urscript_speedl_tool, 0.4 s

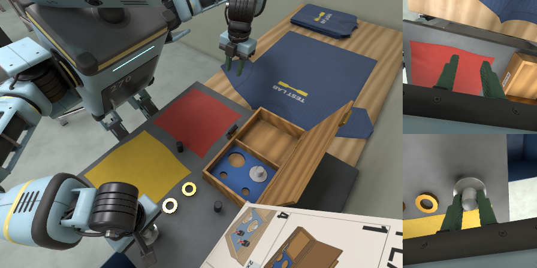R -153 563 97, 0 100 -1, -65 0 -76, 23. L 108 464 611, -1 100 0, 76 0 -65, 36. Base. Camera 1464, -1 81 58, 100 2 0

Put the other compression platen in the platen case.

speedl(in_tool([0.016, -0.106, -0.142, 0.00, 0.00, 0.00]), a=5) # right
rq_move(255) # right
speedl(in_tool([0.000, 0.000, 0.000, 0.00, 0.00, 0.00]), a=5) # left
rq_move(172) # left
set_base([0.000, 0.000, 0.000])
